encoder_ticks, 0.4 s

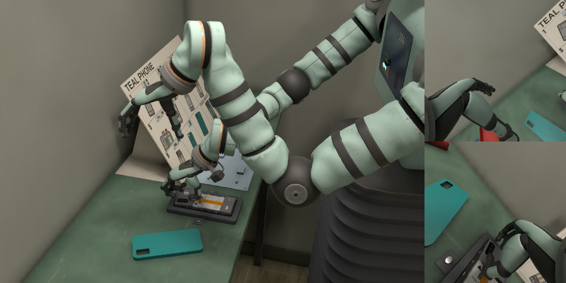R joints 49 2 -55 66 32 -89 96, 509 56 26, -1 0 -100, 100 -7 -1, 18, tips 14 18 91, 14 61 91, 5 36 62. L joints 47 7 4 105 61 -145 67, 535 188 284, 0 0 -100, -100 0 0, 81, tips 13 10 103, 18 -89 104, 3 -90 105. Torso joints 357. Base. Camera 346 899 695, 9 -86 -51, -99 -11 1
2607,2068,1418,2794,2411,1037,3136,18,14,18,91,14,61,91,5,36,62,2580,2126,2094,3240,2739,396,2811,81,13,10,103,18,-89,104,3,-90,105,357,0,0,2048

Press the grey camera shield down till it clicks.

2608,2063,1409,2770,2397,1066,3132,18,14,18,91,13,60,91,5,36,61,2580,2127,2094,3239,2738,397,2811,81,13,10,103,18,-89,104,3,-90,105,356,0,0,2048
